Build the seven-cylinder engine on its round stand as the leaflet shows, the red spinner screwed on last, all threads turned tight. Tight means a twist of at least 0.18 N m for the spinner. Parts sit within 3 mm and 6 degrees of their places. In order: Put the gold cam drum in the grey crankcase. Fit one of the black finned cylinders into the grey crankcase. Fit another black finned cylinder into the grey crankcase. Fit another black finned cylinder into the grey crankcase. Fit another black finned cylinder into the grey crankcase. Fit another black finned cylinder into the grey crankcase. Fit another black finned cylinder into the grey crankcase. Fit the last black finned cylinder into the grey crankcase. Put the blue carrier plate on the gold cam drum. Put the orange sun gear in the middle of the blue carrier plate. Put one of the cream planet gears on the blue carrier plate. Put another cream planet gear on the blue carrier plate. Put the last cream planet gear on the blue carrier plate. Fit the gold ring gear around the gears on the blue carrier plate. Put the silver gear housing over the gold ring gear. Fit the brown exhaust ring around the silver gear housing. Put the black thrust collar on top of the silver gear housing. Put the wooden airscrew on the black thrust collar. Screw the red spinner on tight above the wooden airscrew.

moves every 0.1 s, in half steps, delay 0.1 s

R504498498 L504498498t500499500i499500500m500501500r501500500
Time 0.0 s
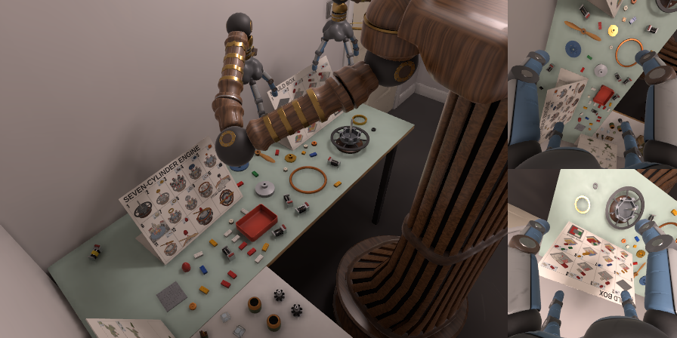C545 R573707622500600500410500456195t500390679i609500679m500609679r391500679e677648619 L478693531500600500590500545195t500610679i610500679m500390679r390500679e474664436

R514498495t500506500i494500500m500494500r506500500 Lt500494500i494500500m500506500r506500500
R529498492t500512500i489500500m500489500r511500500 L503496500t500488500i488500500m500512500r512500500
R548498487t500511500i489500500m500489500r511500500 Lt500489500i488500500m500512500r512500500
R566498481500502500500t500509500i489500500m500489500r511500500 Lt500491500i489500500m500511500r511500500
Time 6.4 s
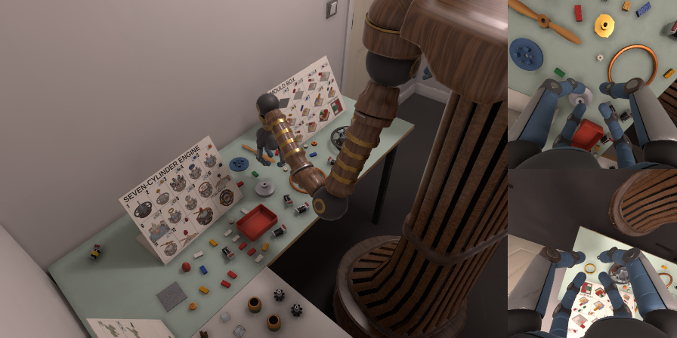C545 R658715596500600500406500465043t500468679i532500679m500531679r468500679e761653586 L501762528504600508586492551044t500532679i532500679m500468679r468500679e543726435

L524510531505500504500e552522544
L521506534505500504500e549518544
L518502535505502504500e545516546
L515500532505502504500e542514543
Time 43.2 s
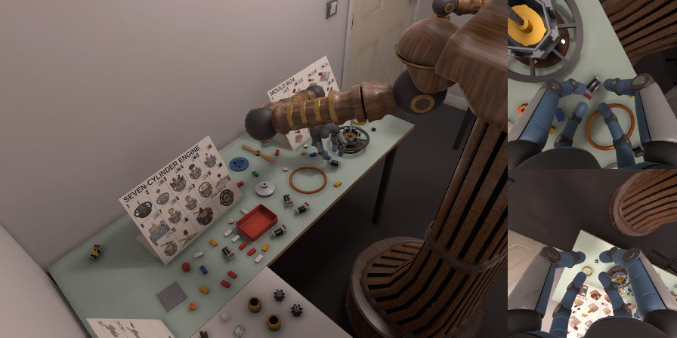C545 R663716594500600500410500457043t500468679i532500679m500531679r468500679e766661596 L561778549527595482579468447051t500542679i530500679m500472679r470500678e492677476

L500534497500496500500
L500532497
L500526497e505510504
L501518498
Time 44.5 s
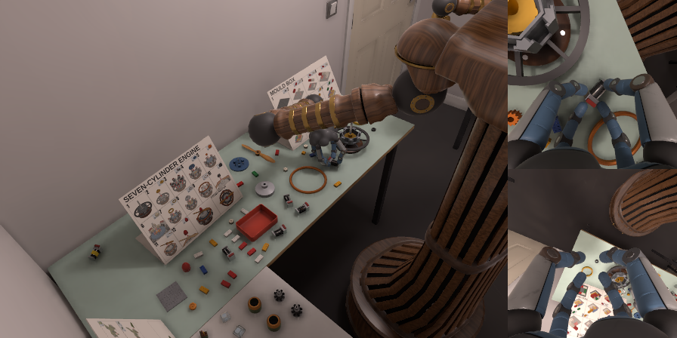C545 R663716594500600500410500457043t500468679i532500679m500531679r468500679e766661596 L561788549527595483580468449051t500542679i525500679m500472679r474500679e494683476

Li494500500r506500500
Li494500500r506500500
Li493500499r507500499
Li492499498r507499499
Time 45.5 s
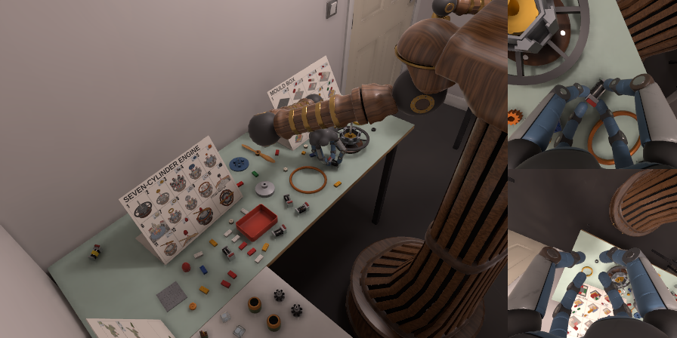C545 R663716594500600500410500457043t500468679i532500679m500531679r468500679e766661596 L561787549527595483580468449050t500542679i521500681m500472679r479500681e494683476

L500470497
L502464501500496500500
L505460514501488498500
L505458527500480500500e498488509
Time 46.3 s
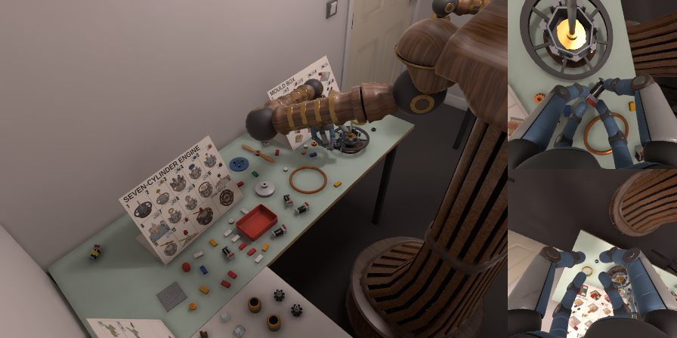C545 R663716594500600500410500457043t500468679i532500679m500531679r468500679e766661596 L563772560531595491591468474051t500542679i520500681m500472679r479499681e492678477

L514466560501454498500
L514476554501462498500
L511494541501474498500
L507508526501484498500e509508517
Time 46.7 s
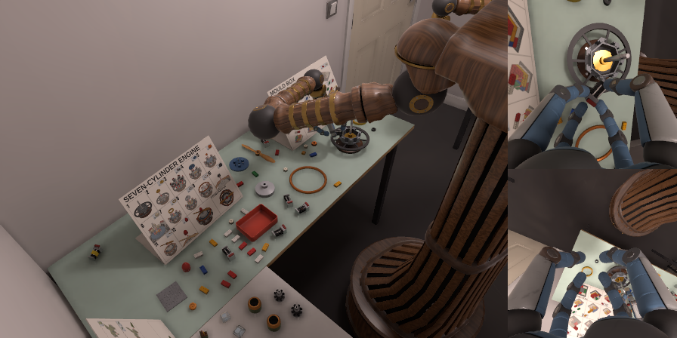C545 R663715594500600500410500457043t500468679i532500679m500531679r468500679e766661596 L566766573533594501594467504051t500542679i520500681m500472679r479499681e494680481

L503514512502492501500
L499514502
L500508497
L500504497
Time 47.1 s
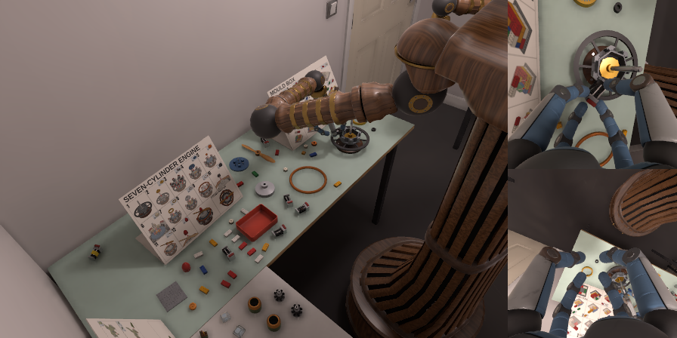C545 R663716594500600500410500457043t500468679i532500679m500531679r468500679e766661596 L567769576533594503594467509051t500542679i520500681m500472679r479499681e495681483

hold
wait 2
L501498496
L501500496501498498500
L500502497
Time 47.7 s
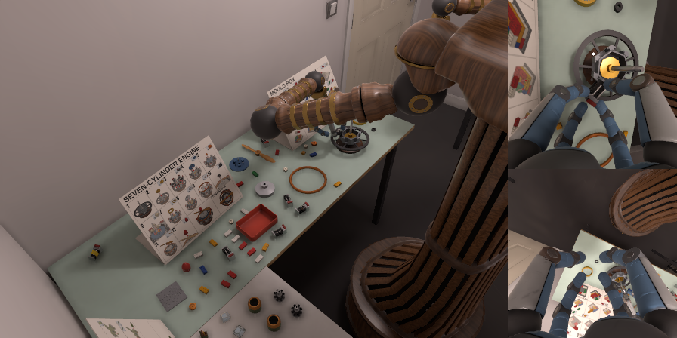C545 R663716594500600500410500457043t500468679i532500679m500531679r468500679e766661596 L567769576533594504594467509051t500542679i520500681m500472679r479499681e496682483

L500506497
L500508497
L501508498
L501506498
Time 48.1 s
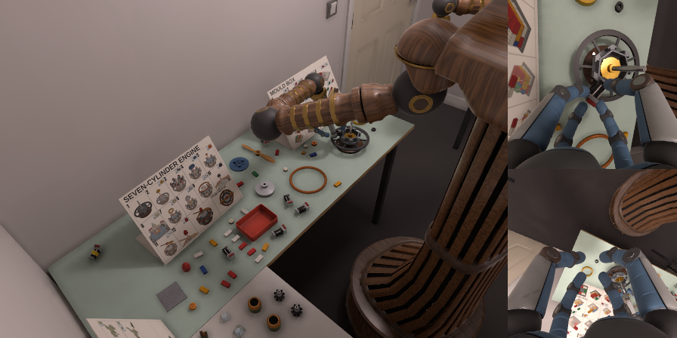C545 R663716594500600500410500457043t500468679i532500679m500531679r468500679e766661596 L567771576534594504594466510051t500542679i520500681m500472679r479499681e496683482

hold
L500500497
hold
hold
L500504497500500503500
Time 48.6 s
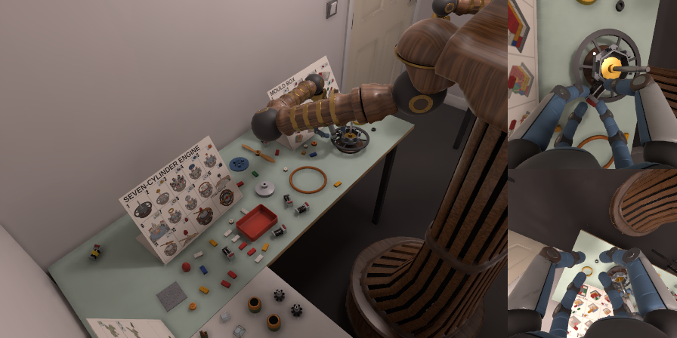C545 R663716594500600500410500457043t500468679i532500679m500531679r468500679e766661596 L567772576534594504594466510051t500542679i520500681m500472679r479499681e496683482

L500510497499500504500
L501514498499500504500
L501516498
L500514497
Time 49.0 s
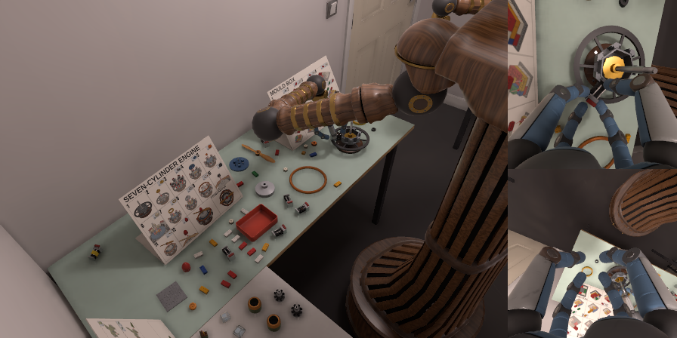C545 R663716594500600500410500457043t500468679i532500679m500531679r468500679e766661596 L567774576531595504594469510051t500542679i520500681m500472679r479499681e497684484

L500510497500500497500
L500504497
hold
hold
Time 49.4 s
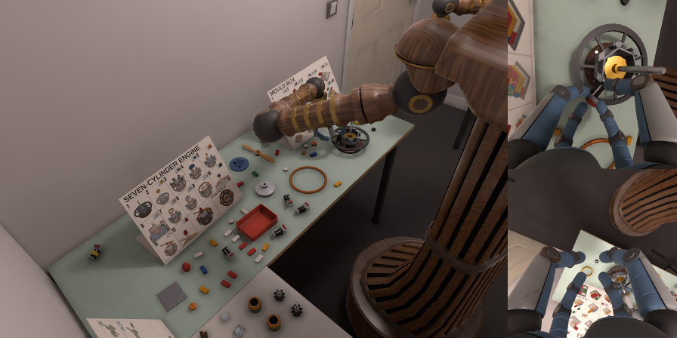C545 R663716594500600500410500457043t500468679i532500679m500531679r468500679e766661596 L567776576532595503594468510051t500542679i520500681m500472679r479500681e497685483

Li506500500r494500500
hold
Li506500500r494500500
Li506500500r494500500
Lr496500499
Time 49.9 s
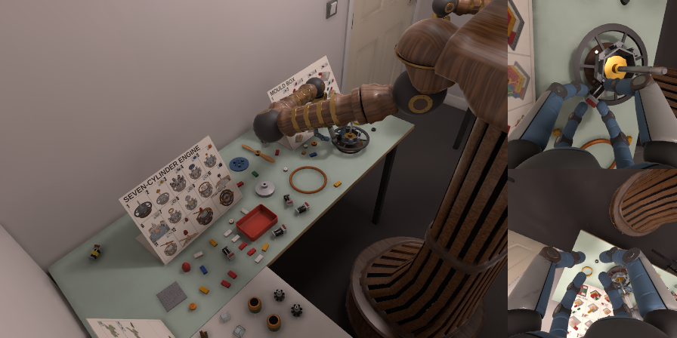C545 R663716594500600500410500457043t500468679i532500679m500531679r468500679e766661596 L567776576532595503594468510051t500542679i526500681m500472679r474499681e497686483

Li503500499
hold
Li501500499r499500499
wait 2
L500482497e495488503
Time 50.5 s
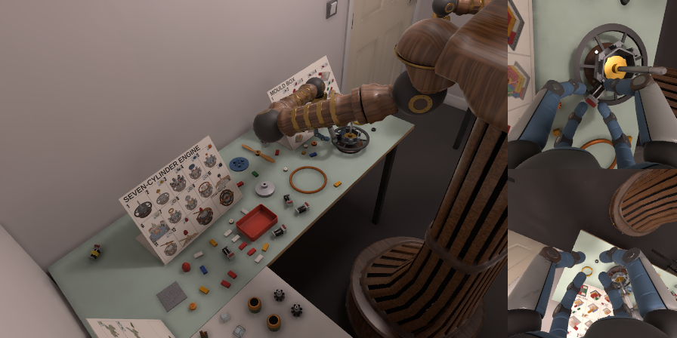C545 R663716594500600500410500457043t500468679i532500679m500531679r468500679e766661596 L567776576532595503594468510051t500542679i529500679m500472679r471499679e497686483

L500464497e490478503
L498452496500502500500e490474503
L496448492500506500500e490474500
L490454477500516500500e486474492
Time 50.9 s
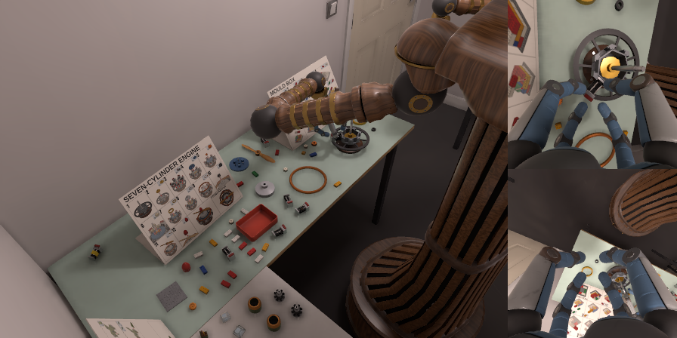C545 R663716594500600500410500457043t500468679i532500679m500531679r468500679e766661596 L567768575532595503594468509051t500542679i530500679m500472679r471499679e496682483

L482466458500526500500e484474482
L474478442500536500500e483476474
L470486428498546499500e481474470
L466492417498558499500e482472471
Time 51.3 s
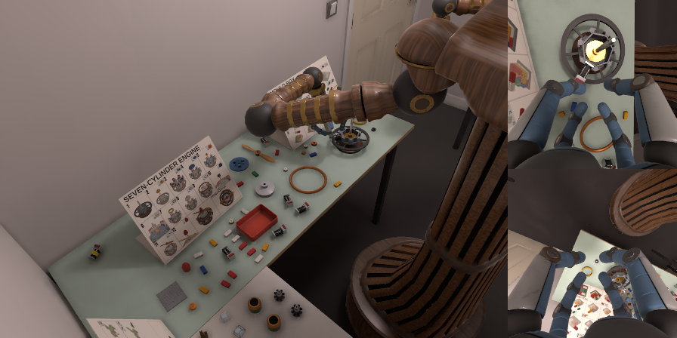C545 R663716594500600500410500457043t500468679i532500679m500531679r468500679e766661596 L562762565532595497594468487051t500542679i530500679m500472679r471499679e492675479

L462498412499570502500e484470475
L462500409499578502500e486466482
L462500406497584500500e487462487
L462500406497588500500e487460490
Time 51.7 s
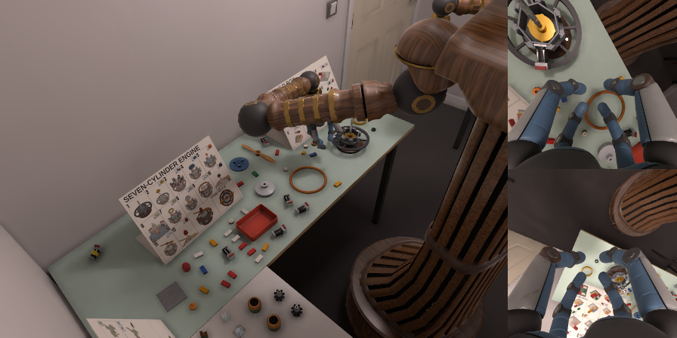C545 R663715594500600500410500457043t500468679i532500679m500531679r468500679e766661596 L554761546525595482574469440051t500542679i530500679m500472679r470499679e488669471

L463500408497590500500e489460491
L464500410499590502500e491456493
L465500409499588502500e490452487
L464500406498588503500e491452485
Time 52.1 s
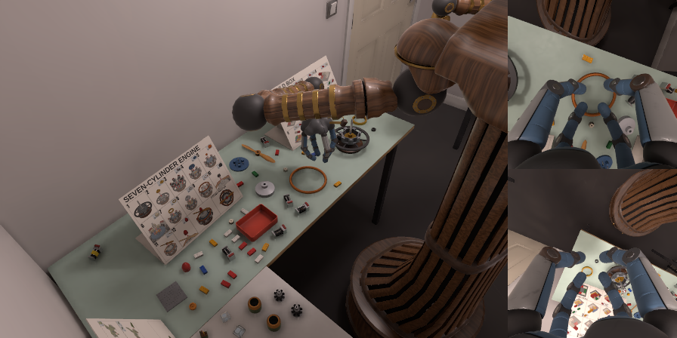C545 R663715594500600500410500457043t500468679i532500679m500531679r468500679e766661596 L545761526507595470520470407051t500542679i530500679m500472679r470499679e485659467

L464502406498588503500e489446479
L463504405499586502500e490446467
L463506402499582502500e492444461
L464514406499574502500
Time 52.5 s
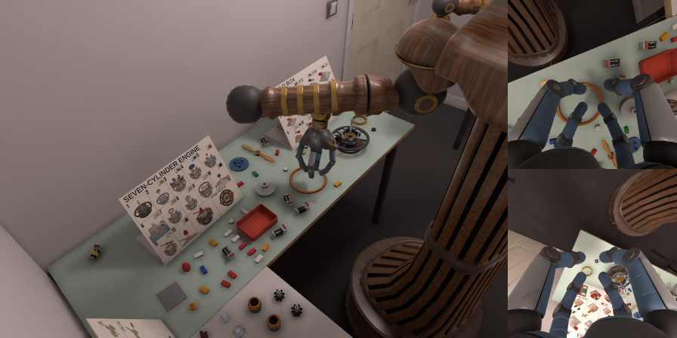C545 R663715594500600500410500457043t500468679i532500679m500531679r468500679e766661596 L536762505486595473459469414051t500542679i530500679m500472679r470499679e482648460

L468520414499564502500
Re495500503 L473530428499552502500e500490452
L477538441500542500500e502524436
L485542460500532500500e505550432
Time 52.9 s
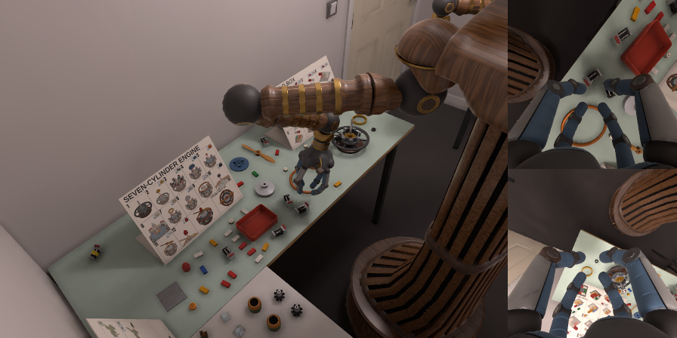C545 R663715594500600500410500457043t500468679i532500679m500531679r468500679e766661596 L529768488475595482425469442051t500542679i530500679m500472679r470499679e481640449

L493540477499520502500e507560449
L499532489499510502500e506550469
L501522498e506540479
L502512501e505530481
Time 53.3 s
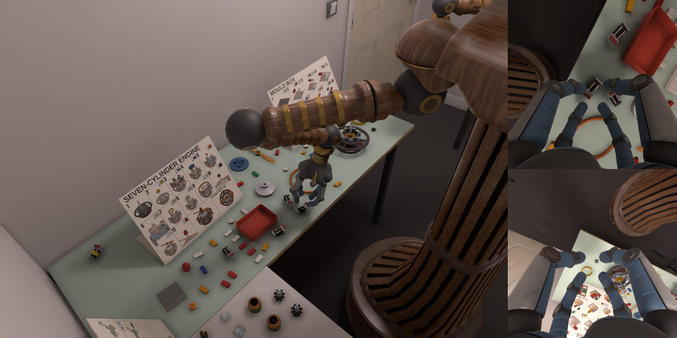C545 R663715594500600500410500457043t500468679i532500679m500531679r468500679e766661596 L527776484473595485417469453051t500542679i530500679m500472679r470499679e482651437

Le505524481
hold
L501500498
L501500498
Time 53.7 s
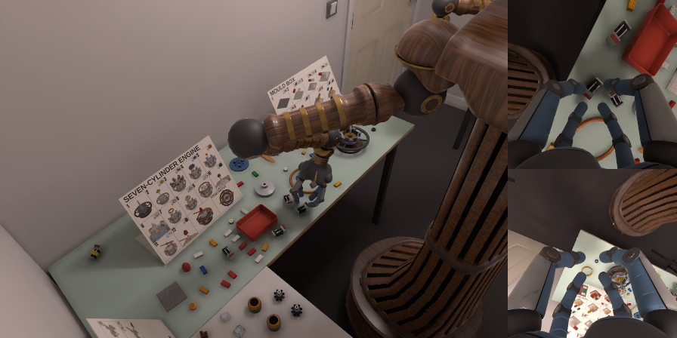C545 R663715594500600500410500457043t500468679i532500679m500531679r468500679e766661597 L527777485473595485418469453051t500542679i530500679m500472679r470499679e484656433

hold
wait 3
L503500500
hold
hold
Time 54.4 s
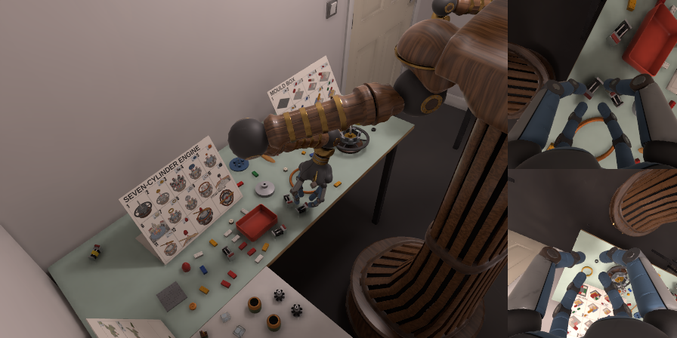C545 R663715594500600500410500457043t500468679i532500679m500531679r468500679e766661597 L527777485472595485418468453051t500542679i530500679m500472679r470499679e484656433

hold
L500508500500502500500
L500520500
L502528501500502500500
L503532500
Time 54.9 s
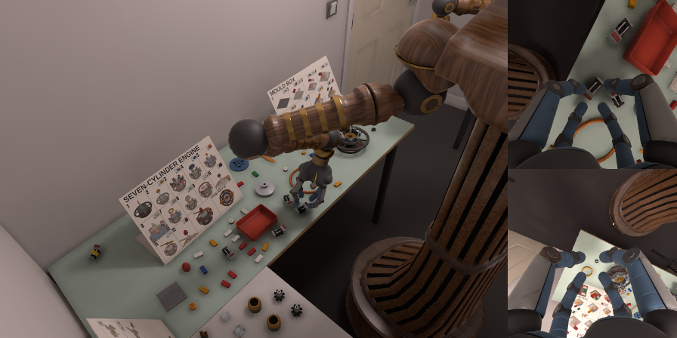C545 R663715594500600500410500457043t500468679i532500679m500531679r468500679e766661597 L527780485472595485417468454051t500542679i530500679m500472679r470499679e484658434

L501530498500502500500
L501524498
L501516498
L501510498
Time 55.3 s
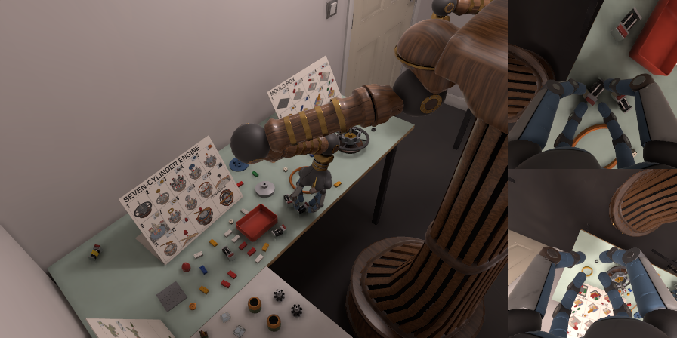C545 R663715594500600500410500457043t500468679i532500679m500531679r468500679e766661597 L527786485472595485417468455051t500542679i530500679m500472679r470499679e484662435

L501504498
L501502498
hold
hold
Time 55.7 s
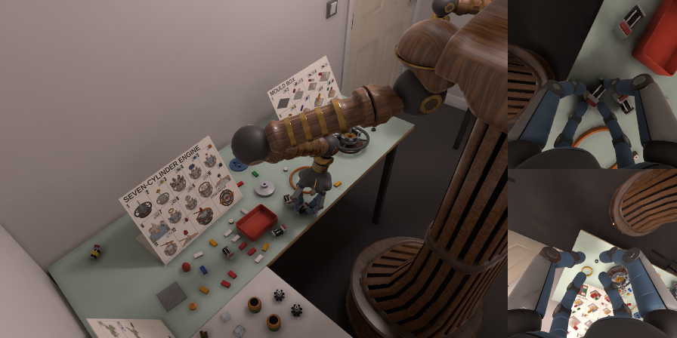C545 R663715594500600500410500457043t500468679i532500679m500531679r468500679e766661597 L527788485472595485417468455051t500542679i530500679m500472679r470499679e485664435

hold
Li494500500r506501500
hold
Li494500500r506500500
Li494500500r506500500
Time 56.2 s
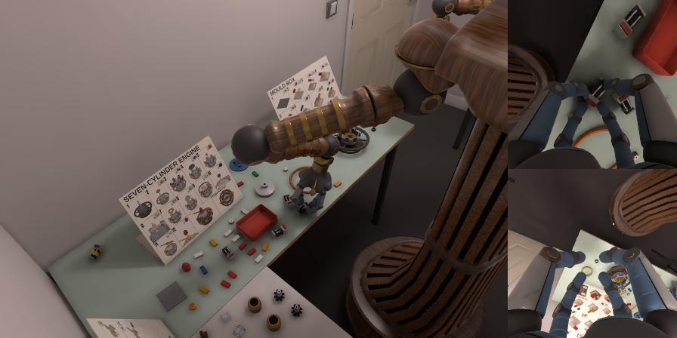C545 R663715594500600500410500457043t500468679i532500679m500531679r468500679e766661597 L527788485472595485417468455051t500542679i525500679m500472679r475500679e485664435

Li493500499r506500499
Li492500498r507500499
Li491500497r508500498
Li491500497
Lr509500497
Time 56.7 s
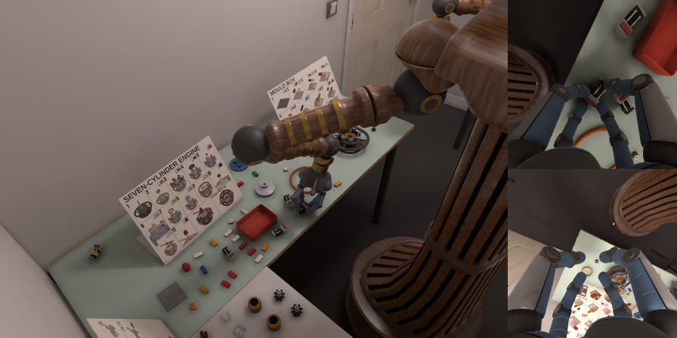C545 R663715594500600500410500457043t500468679i532500679m500531679r468500679e766661597 L527788485472595485417468455051t500542679i521500680m500472679r479500680e485664435

Li491500496
Lr509500496
hold
L501498498
L501490498
L501478498
L501466498
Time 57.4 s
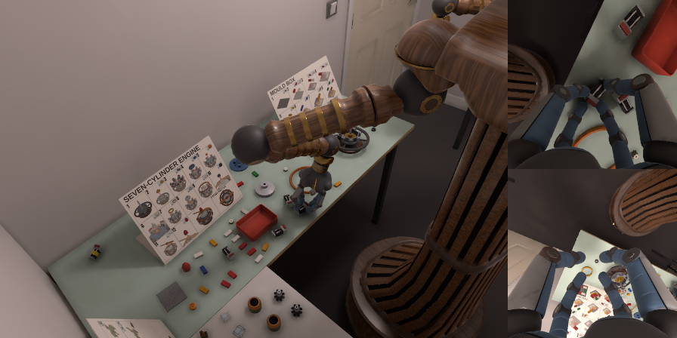C545 R663716594500600500410500457043t500468679i532500679m500531679r468500679e766661597 L527786485472595485417468455050t500542679i521500680m500472679r480500681e484662435

L503458502
L511448519
L519442538
L535444563
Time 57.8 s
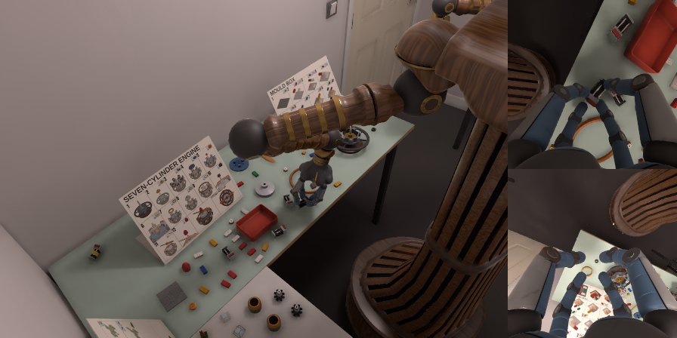C545 R663715594500600500410500457043t500468679i532500679m500531679r468500679e766661597 L528778487472595485417469455051t500542679i521500680m500472679r480500681e483657436

L544450583
L552456596499498502500
L555464602
L557468603
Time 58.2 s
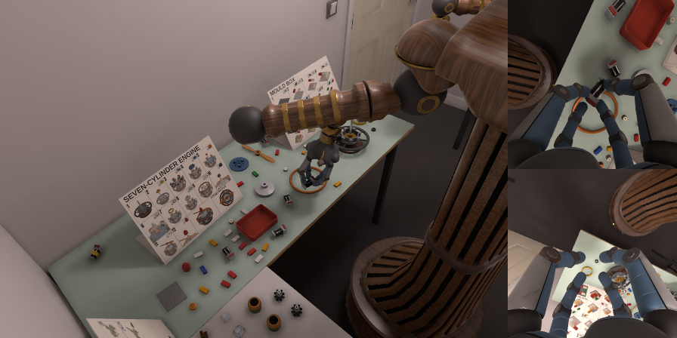C545 R663715594500600500410500457043t500468679i532500679m500531679r468500679e766661597 L537766504472595485417468454051t500542679i521500680m500472679r480500681e483659454

L558470601
L559470600500498500500
L562470599e538516614
L564468596e544506613
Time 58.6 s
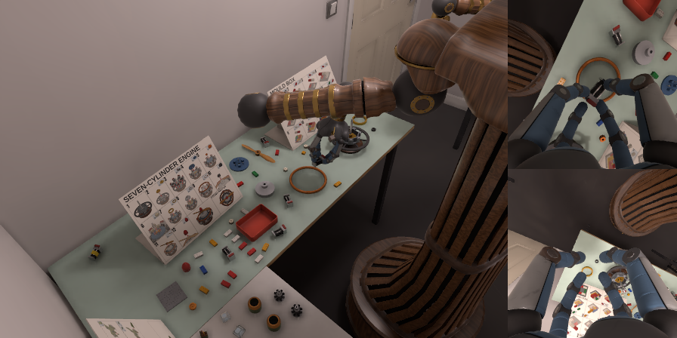C545 R663716594500600500410500457043t500468679i532500679m500531679r468500679e766661597 L550760527472595484418468453051t500542679i520500680m500472679r480500681e489665479

L568468594502500501500e549506609
L571468591e555490612
L573468588502498501500e558462614
L576468585e564464606
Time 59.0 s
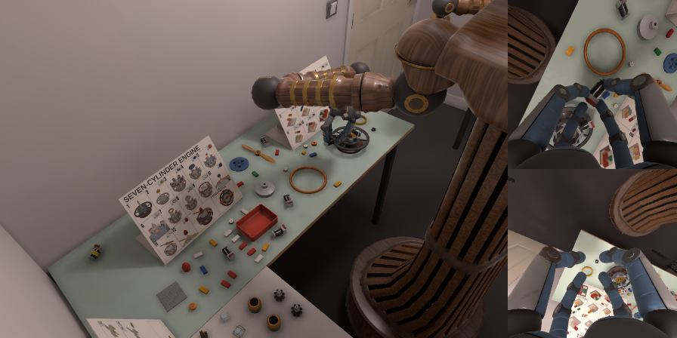C545 R663716594500600500410500457043t500468679i532500679m500531679r468500679e766661597 L565753548472594483418467453051t500542679i520500680m500472679r480500681e500665504

L580468583e568486592
L581470579e573478588
L582476577501498498500e582460590
L584490578e585470582
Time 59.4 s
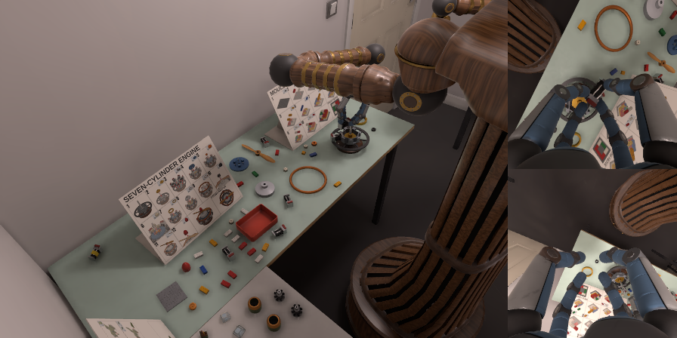C545 R663716594500600500410500457043t500468679i532500679m500531679r468500679e766661597 L582746567471594483419466452051t500542679i520500680m500472679r480500681e515658526

L583508575
L570534563
L551558548503500500500
L531570529e548538520
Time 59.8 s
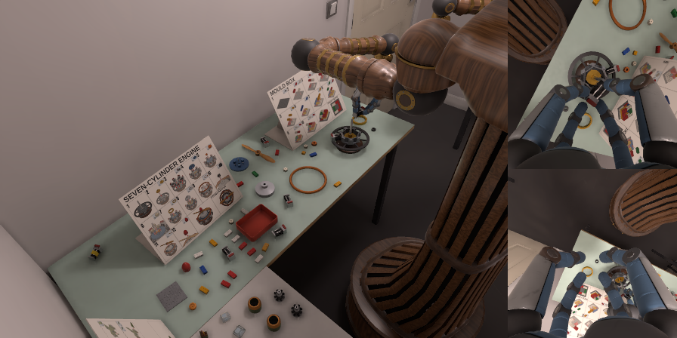C545 R663716595500600500410500457043t500468679i532500679m500531679r468500679e766661597 L600748584471594482419466452051t500542679i520500680m500472679r480500681e535657542

L516570515e537538511
L505562504e520532503
L501552498
L497534498
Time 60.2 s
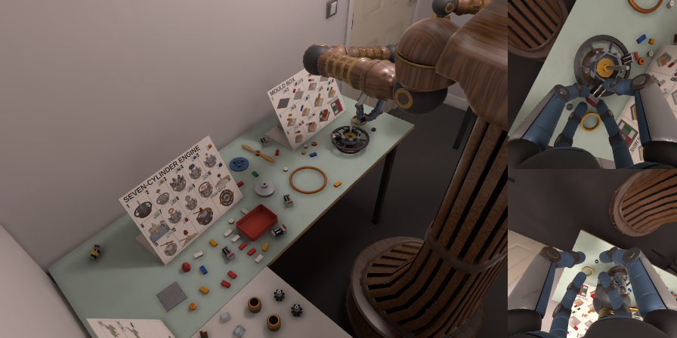C545 R663716594500600500410500457043t500468679i532500679m500531679r468500679e765661597 L606763589471594482419466451051t500542679i520500680m500472679r480500681e543665545

L498520496
L498512496
L498506496
hold
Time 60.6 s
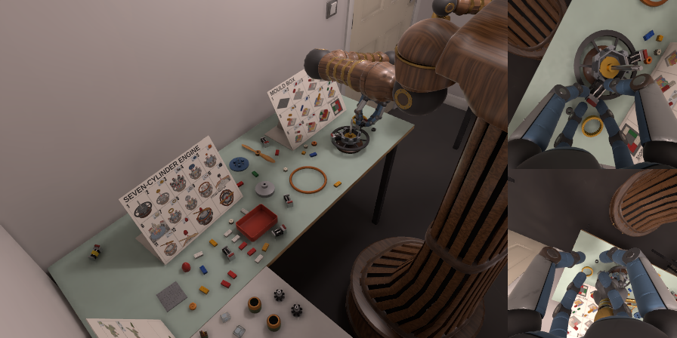C545 R663716594500600500410500457043t500468679i532500679m500531679r468500679e766661597 L605769589471594483419467451051t500542679i520500680m500472679r480500681e544668545

L500500497
hold
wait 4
L497498498
hold
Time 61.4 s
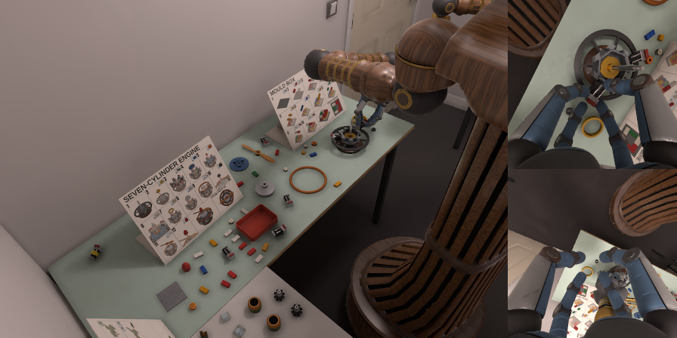C545 R663716594500600500410500457043t500468679i532500679m500531679r468500679e766661597 L605769589472594483419467451051t500542679i520500680m500472679r480500681e544669545

L498498496
hold
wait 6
L498502499
L498506499
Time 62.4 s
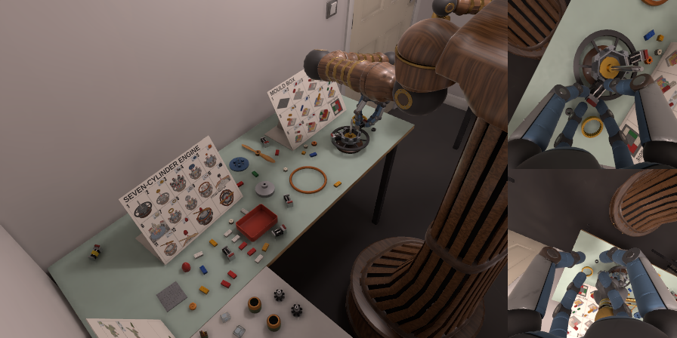C545 R663716594500600500410500457043t500468679i532500679m500531679r468500679e766661597 L605769589472594483419467451051t500542679i520500680m500472679r480500681e544669545

L500508497
L500508497
L500506497
L500504497
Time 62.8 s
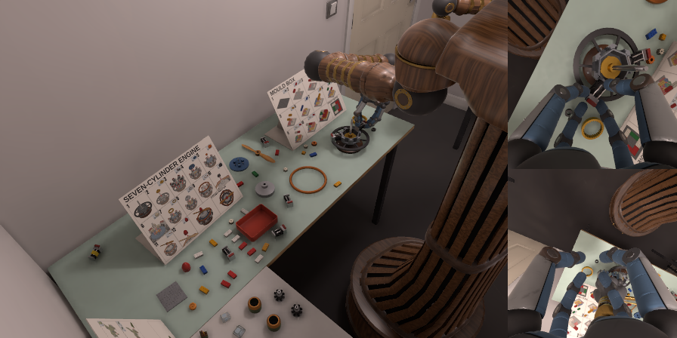C545 R663716594500600500410500457043t500468679i532500679m500531679r468500679e766661597 L605771589472594483419467451051t500542679i521500680m500472679r480500681e544670544

hold
hold
hold
L498504496501500498500
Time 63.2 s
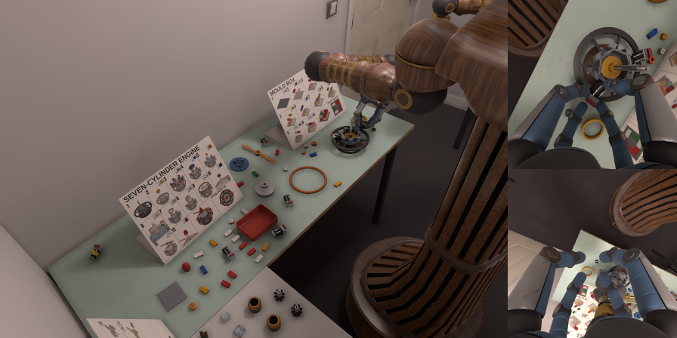C545 R663716594500600500410500457043t500468679i532500679m500531679r468500679e766661597 L605772589472594483419467451051t500542679i521500680m500472679r480500681e544670544

L498510496502500497500
L498514496502500497500
L500516497
L501514498
